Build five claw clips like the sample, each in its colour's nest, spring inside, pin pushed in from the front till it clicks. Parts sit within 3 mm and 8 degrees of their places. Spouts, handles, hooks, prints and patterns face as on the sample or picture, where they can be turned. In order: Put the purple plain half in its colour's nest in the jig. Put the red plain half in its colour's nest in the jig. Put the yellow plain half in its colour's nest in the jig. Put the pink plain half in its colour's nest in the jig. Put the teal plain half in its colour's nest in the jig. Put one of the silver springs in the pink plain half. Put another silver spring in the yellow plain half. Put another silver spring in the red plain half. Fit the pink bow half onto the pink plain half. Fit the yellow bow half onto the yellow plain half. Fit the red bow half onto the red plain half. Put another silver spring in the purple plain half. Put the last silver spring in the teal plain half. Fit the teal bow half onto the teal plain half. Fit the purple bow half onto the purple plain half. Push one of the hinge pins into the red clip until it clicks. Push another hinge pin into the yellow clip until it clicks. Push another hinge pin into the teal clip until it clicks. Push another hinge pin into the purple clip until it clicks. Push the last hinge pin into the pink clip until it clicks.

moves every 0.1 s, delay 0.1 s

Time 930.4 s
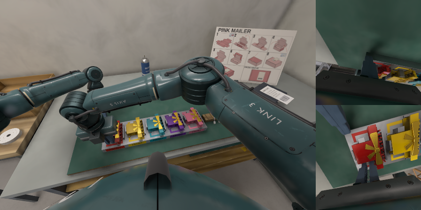C546 R456610304507599507597491521008e525540305 L443613326512586451597500524000e394558291 E500546

R501501500502500500510
R500501499501500500505
R498501499
R498501498
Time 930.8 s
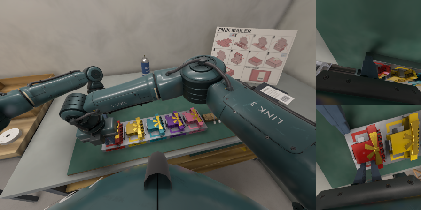C546 R456610303507599509597492521018e525539305 L443613325512586450597500524000e395558291 E500546

R500500496
R501500493
R501499492
R501498490
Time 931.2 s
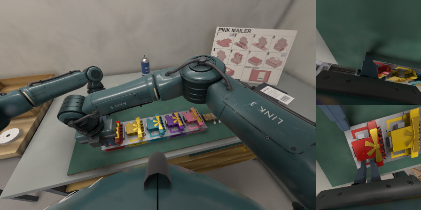C546 R456610301507599509598492521013e525539305 L443613325512586450597500524000e395558291 E500546

R502495490 L500511497
R501489494 L500507498
R501483498 L500502500
R504482501 L498496505
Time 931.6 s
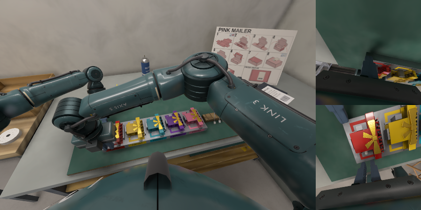C546 R457607297507599509598492521013e525537305 L443613325512586450597500524000e395558291 E500546

R511484503 L498490510
R523491506500501501500 L506483509
R535498509 L515480505
R545500512500502501500 L529483505
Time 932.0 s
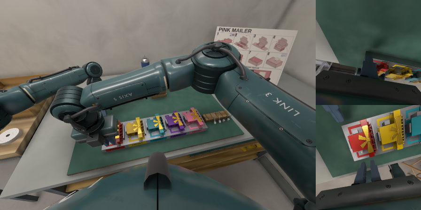C546 R462601298506599509598492520013e532533307 L443609328513586450597500524000e396556292 E500546

R552501513501502501500 L541489507e525496519
R556501514 L547495508e531497521
R555500514500501501500 L546500508
R555500514500502501500 L535506506
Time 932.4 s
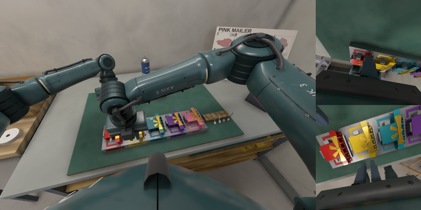C546 R484601304504599510598494518013e553530311 L459603331512586450597500524000e406555299 E500546

R555501514501502501500 L521510503
R555501514 L509514501
R555500514501501500500 L503515501
R555500514501502501500e556497478 L501510500
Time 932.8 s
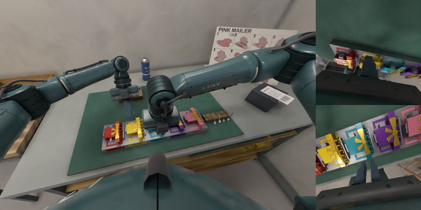C546 R508601310502599511599496516013e580530309 L470607333512586450597500524000e414557303 E500546

R555500514501502501500
R556500514501502501500 L499500500
R556501514
R556501514501502501500
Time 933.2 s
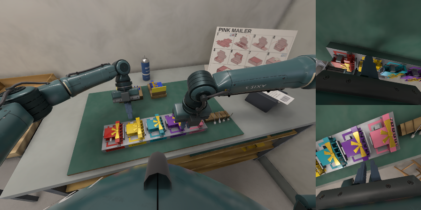C546 R532601316501599513599498513013e604530298 L470610333512586450597500524000e414558303 E500546

R555501514
R553506513501502501500e531504463
R550513513
R540523511501501500500
